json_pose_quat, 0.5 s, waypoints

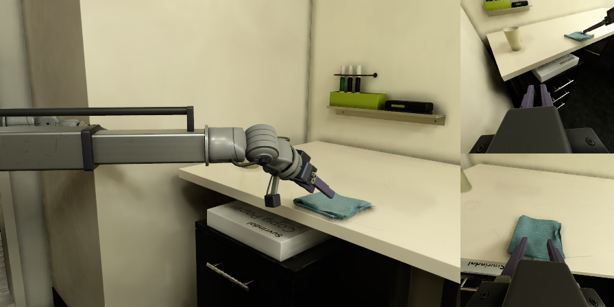R 854 -621 790, 83 3 -56, 4 -100 0, 42. L 641 -145 814, 78 -42 -47, -47 -88 0, 13. Camera 149 -1140 1068, 63 74 -22, 76 -65 0
{"right": {"position": [0.854, -0.621, 0.790], "rotation": [0.011, -0.884, -0.017, -0.468], "gripper": 0.042}, "left": {"position": [0.641, -0.145, 0.814], "rotation": [0.124, 0.831, -0.208, 0.501], "gripper": 0.013}}

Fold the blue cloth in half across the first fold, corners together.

{"right": {"position": [0.860, -0.627, 0.790], "rotation": [0.004, -0.883, -0.011, -0.469], "gripper": 0.036}}
